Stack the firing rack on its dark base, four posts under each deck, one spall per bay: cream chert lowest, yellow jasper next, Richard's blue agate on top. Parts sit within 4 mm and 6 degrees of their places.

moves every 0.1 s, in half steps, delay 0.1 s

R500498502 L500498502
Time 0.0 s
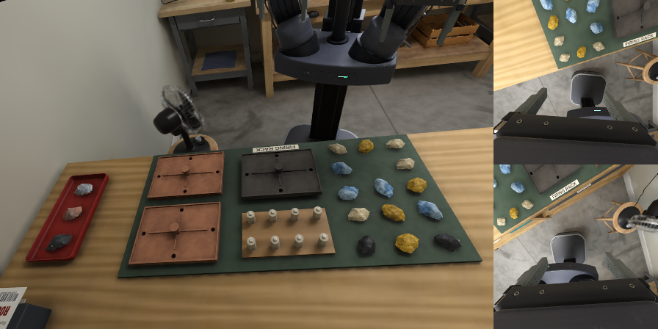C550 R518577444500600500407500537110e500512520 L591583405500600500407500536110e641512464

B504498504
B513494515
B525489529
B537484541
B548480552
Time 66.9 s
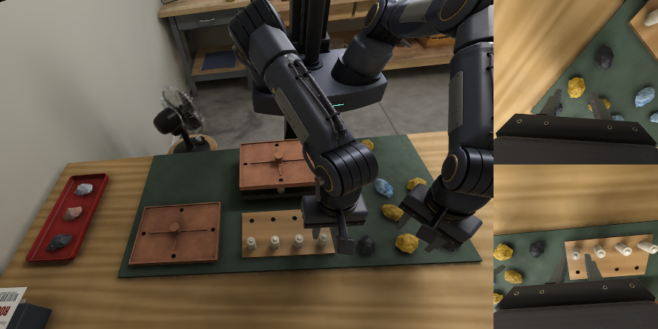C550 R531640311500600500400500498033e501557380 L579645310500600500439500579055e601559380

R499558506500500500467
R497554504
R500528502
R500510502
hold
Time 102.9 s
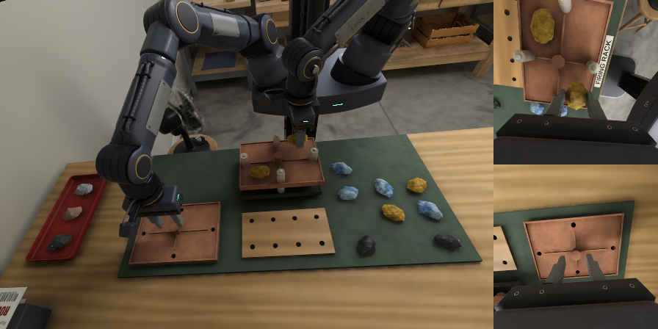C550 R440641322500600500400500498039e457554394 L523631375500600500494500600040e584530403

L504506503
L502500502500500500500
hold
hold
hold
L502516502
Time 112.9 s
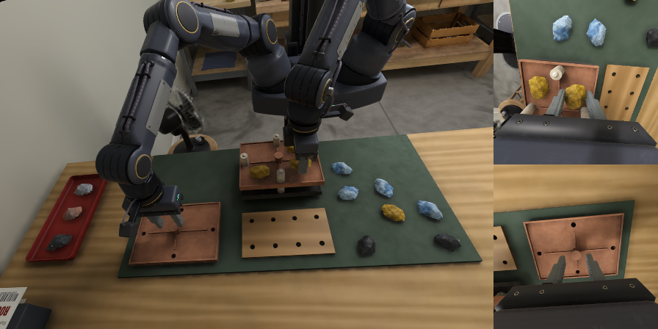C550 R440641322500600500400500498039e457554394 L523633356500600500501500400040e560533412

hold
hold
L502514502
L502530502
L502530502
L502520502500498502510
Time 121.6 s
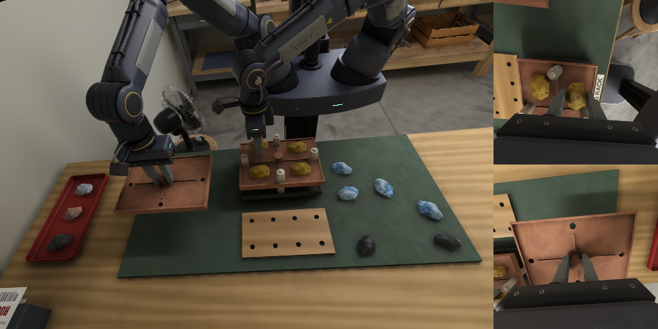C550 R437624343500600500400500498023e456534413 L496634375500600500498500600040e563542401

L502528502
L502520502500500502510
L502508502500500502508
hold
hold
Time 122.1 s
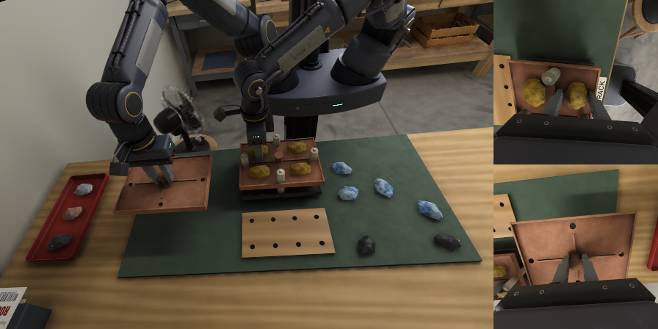C550 R437624343500600500400500498023e456534413 L496639375500600500498500600050e561544400

L504500503
hold
hold
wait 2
R509484506 L502480500
R517474507 L506458499500500500512
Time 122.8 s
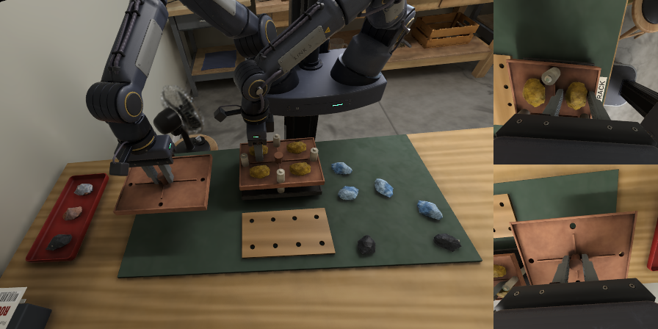C550 R437624343500600500400500498023e456534413 L496639375500600500498500600048e562544400

R538468513 L525436495
R557470519 L548430485500502500500
R580474527 L575442471500510500500
R594478532 L594462465500520500500
R601482535 L603480460500526500500
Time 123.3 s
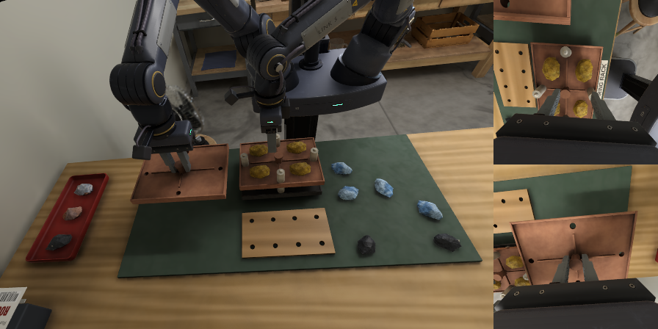C550 R452618347500600500400500499023e460528418 L508624370500600500504500600060e572536401

R602486533 L605494459500528500500
R599490535 L603504460500528500500
R601492535 L605508459500528500500
R605494536e517488507 L607512459500530500500
R604496534 L605518459500530500500
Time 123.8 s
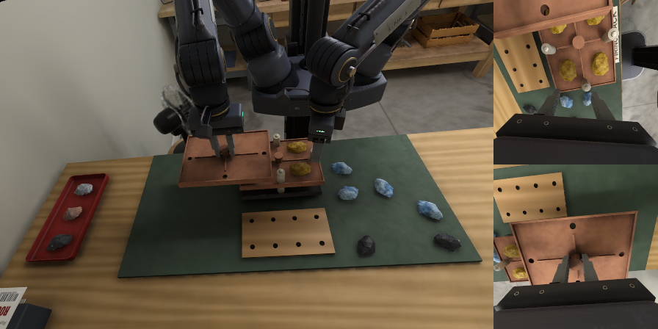C550 R479617356500600500400500499023e468521424 L536624358499600500530500595060e593533398

R602498533 L603522458498528500500
R598500533 L605524459498528500488e567518490
R584500528 L603524460500530500500
R565502522 L603528462500530498500
R544504516 L601530460498528500500
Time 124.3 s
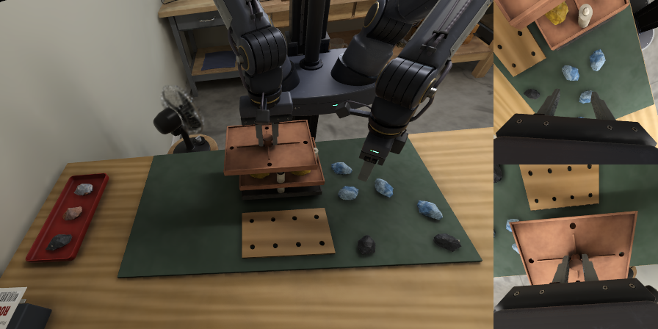C550 R504618364500600500400500499023e473519424 L564631346499600500555500584060e612536396

R524504511 L597530461498528500500
R511500506 L599534462500528500500
R504498503 L595534463500528500500
R502496502 L586532465498530500500
R502494502 L575532471498530500500
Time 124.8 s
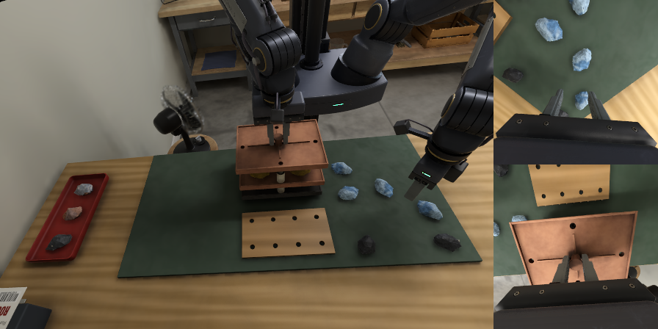C550 R509620365500600500400500499023e475519422 L590640335499600500575500566048e626544394

L550524481500524500500
L530518489500520498512
L511508496498512500500
L502502500498504500500
hold
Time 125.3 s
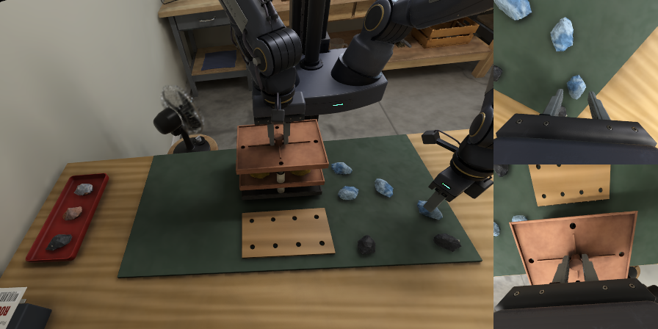C550 R509620365500600500400500498023e475519422 L600645330499600500586501552049e632550393

L502498502
hold
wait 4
R500496502 L497498504
L495498503
hold
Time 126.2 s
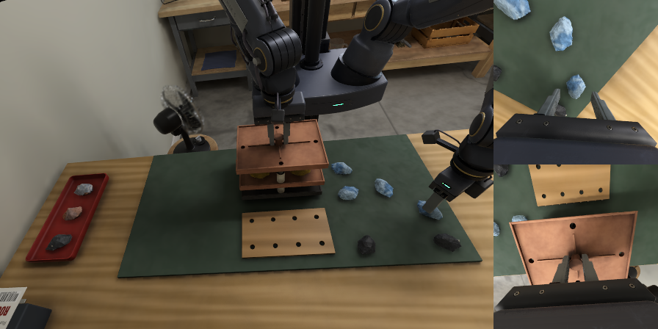C550 R509620365500600500400500498023e475519422 L600645331500600500586500552060e632550393

L500498502
hold
R500494502 L500504502
R500504502 L499528506500504500500
R498512500 L499552508500508500500
R498514500 L499552506
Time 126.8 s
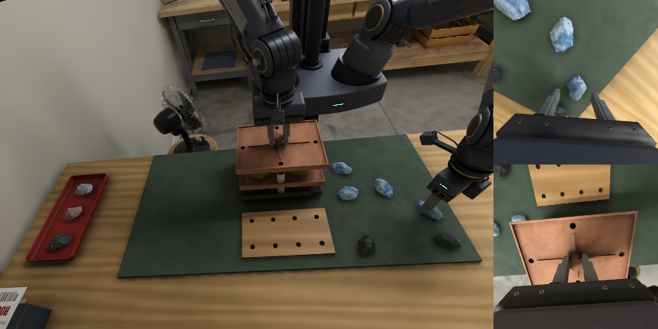C550 R509621365500600500400500498023e475519421 L600648331500600500586500551060e632551392

R500510500 L499536504500502500460
R499508504 L502514502500500500460
R499506504 L502502502500500500460
L500496502
L500498502500500500460
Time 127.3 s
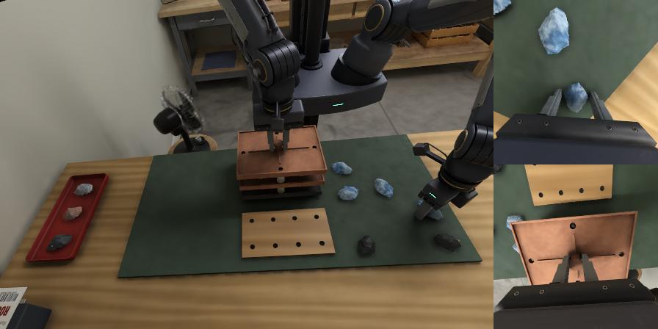C550 R509625365500600500400500498023e476520419 L600656331500600500588500548047e632555389

L500498502500500500490
L500498502500500500490
L500498502500500500490
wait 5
R500502502500500500516
hold
hold
hold
hold
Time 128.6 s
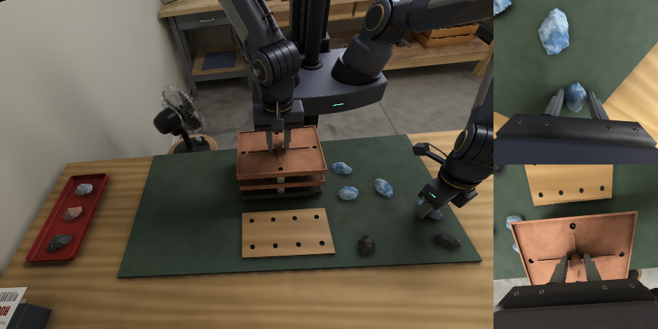C550 R509626365500600500400500498037e476520419 L600656331500600500588500548045e631555389

hold
R500490502 L500488502
R500474502 L498470502
R493452503500500500540 L483450505
R483432505500500500540 L459436511
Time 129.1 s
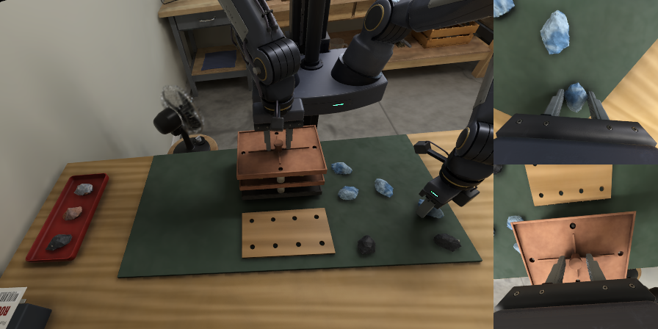C550 R509623365500600500400500498039e475520420 L600654331500600500588500548045e632554390

R460424507498500500540 L434432516500494500500
R437432509500500500540 L417434519500484500500
R419448509500500500528 L408444521500476500500
R408462511 L404450523500472500500
R404478512 L404456523500470500500e450484497
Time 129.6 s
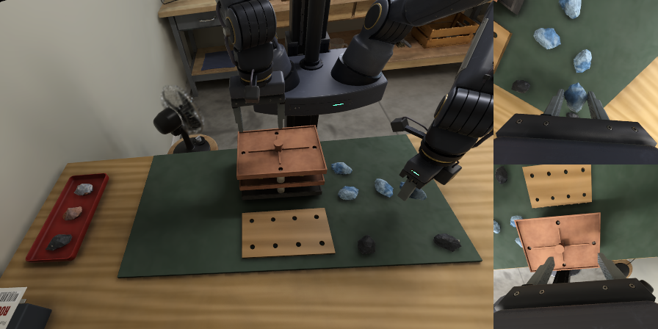C550 R496606366500600500400500498090e471516434 L582637335500600500582500557045e623544393

R404488512 L402458522500470500500
R400496512 L398460522500470500500
R402502512 L400464522500470500500
R400506512 L398466523500470500500
R402510512 L400470524500472500500
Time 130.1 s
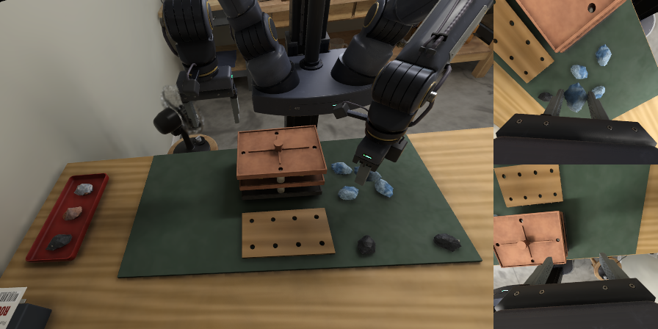C550 R469604369501600500400501498090e468515442 L555626341500600500563500578045e607539393

R404516510 L400470524500472500500
R406520511 L400474524500470502500
R410522512 L396476523500470502500
R423520510500500502500 L398480523500470500500
R442518507 L396482525500470500500
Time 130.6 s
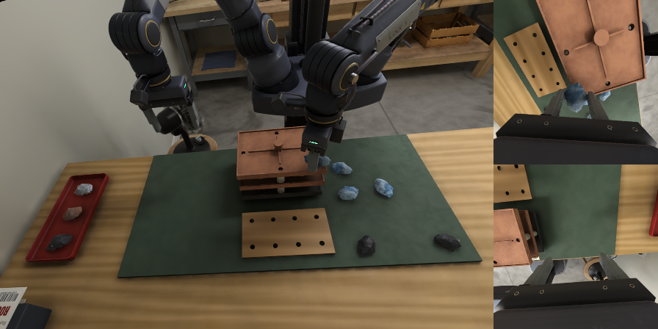C550 R443608372501600500400501498090e464517441 L527619347500600500539500592045e587540393

R464516507 L398488525500470500500
R485510505 L404496523500472502500
R496504501 L415506521500472502500
L440514515500472500500
L468518510498476500500
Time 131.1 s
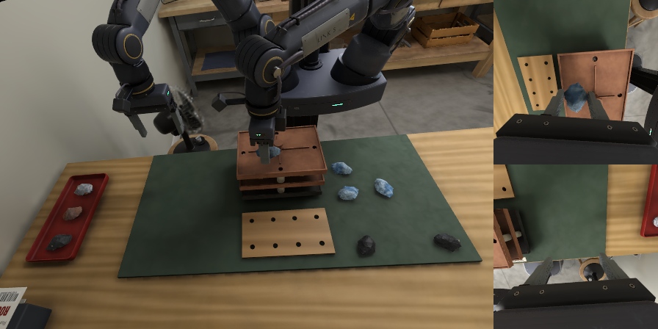C550 R434612373500600500400500498090e462518438 L499617354500600501512499599045e564547396

R504496503 L487516506498484502500
L498508502500492502500
L502502502
hold
L501498504
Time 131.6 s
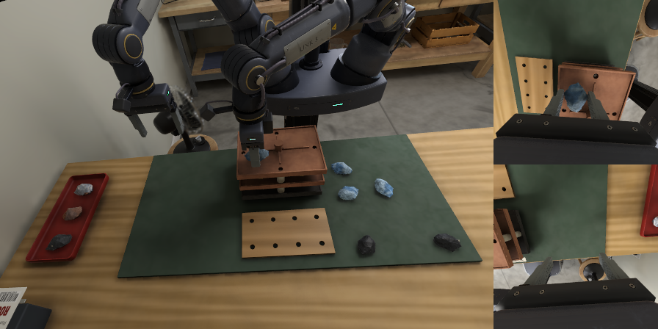C550 R434612373500600500400500498090e462518438 L494621355500600500498500600045e560550397

hold
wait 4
R504498501 L504498501
hold
hold
L504498503
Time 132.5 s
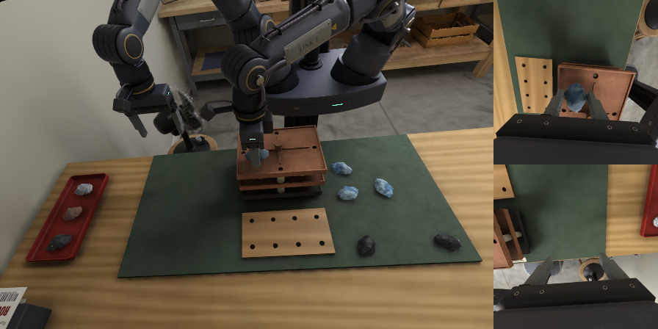C550 R434612373500600500400500498090e462518438 L495621355500600500499500600045e560549397

hold
L502500502
L502514502
L502528502
L504528503
L504520503500500500510
L502508500500500500504
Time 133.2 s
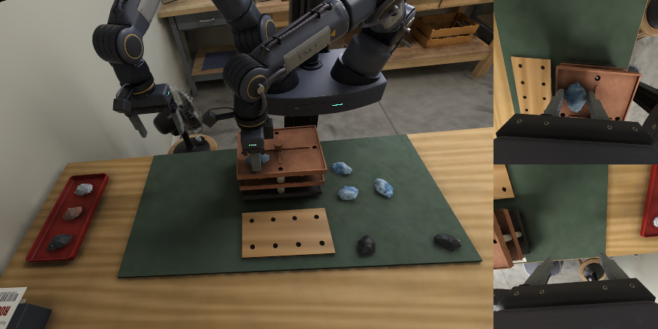C550 R434612373500600500400500498090e462518438 L495626355500600500499500600045e560551396

L502502502
hold
hold
hold
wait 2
L504478503
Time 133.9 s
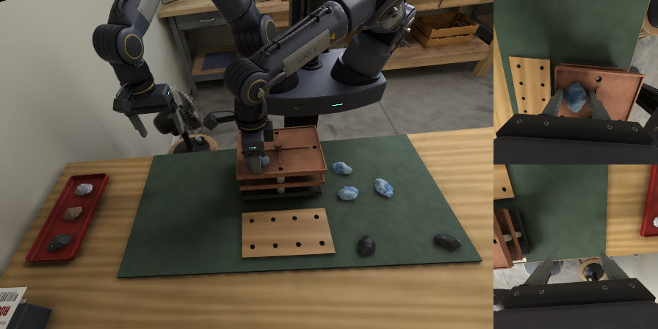C550 R434612373500600500400500498090e462518438 L495627355500600500499500600049e560551396

L508458501500500500510
L523436498
L545428496
L575442492500496500500
L598464490500494500500e582454499
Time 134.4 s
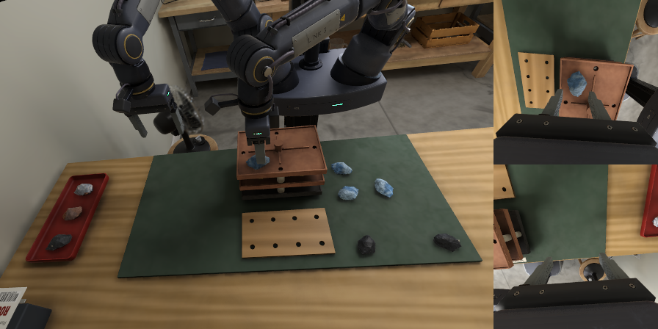C550 R434612373500600500400500498090e462518438 L500615354500600500499500600049e565545397

L610488488500492500500e588460498
L612506489500490500500e583468501
R502498502 L608524490500490500500e575478502
L606536489500492498490e569486501
L602548489500492498500
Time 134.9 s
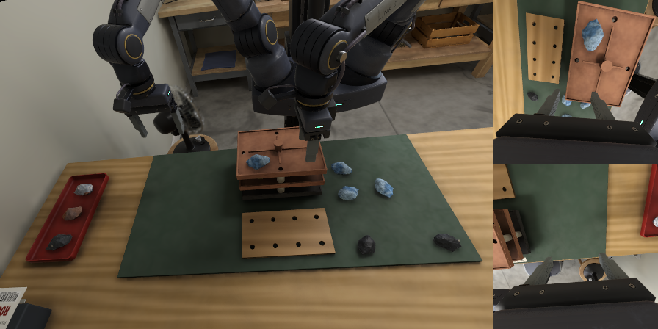C550 R434612373500600500400500498090e462518438 L527613350499600500491500600059e587534398

L591558491500490500500
L581572493500490500500
L571582493500490500500
L552584495500492500500
L533576498500492500500
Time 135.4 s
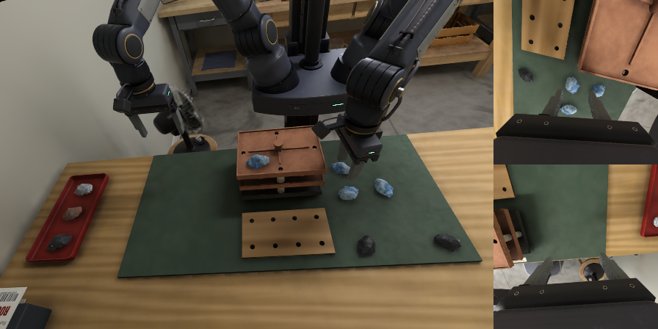C550 R434612373500600500400500498090e462518438 L551631347500600500482500598049e600535395

L514556501500492500500
L506534501498492500510
L504516503
L502504502
L502500500
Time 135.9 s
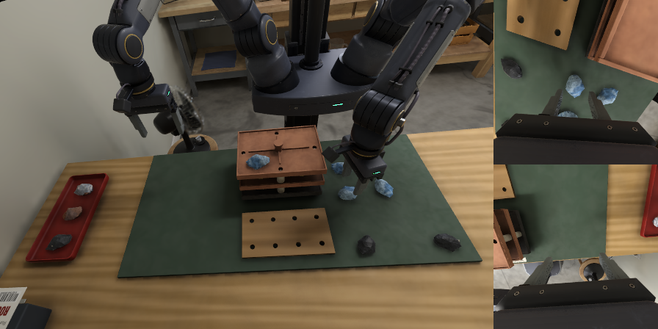C550 R434612373500600500400500498090e462518438 L555645347500600500476500597055e600540392

hold
L504498501
hold
hold
hold
